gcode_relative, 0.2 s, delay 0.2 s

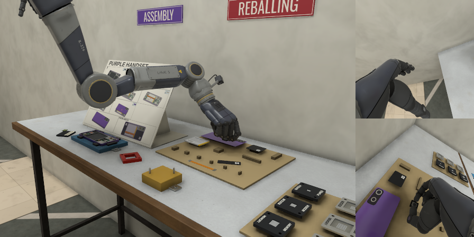R 422 -588 40, 16 -7 -99, -42 -91 0, 5, tips 18 32 107, 18 60 108, 7 45 63, -10 43 56, -22 42 51. L 494 277 445, 0 0 -100, -100 0 0, 96, tips 15 12 123, 21 -106 124, 4 -106 125, -13 -107 122, -28 -104 102. Base. Camera -424 -785 335, 89 38 -25, 40 -92 1

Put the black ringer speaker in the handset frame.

T1 G91 G1 X-29.8 Y32.4 Z6.8 A-0.3 B0.7 C7.9 S0.0
T2 G91 G1 X-0.3 Y0.2 Z0.1
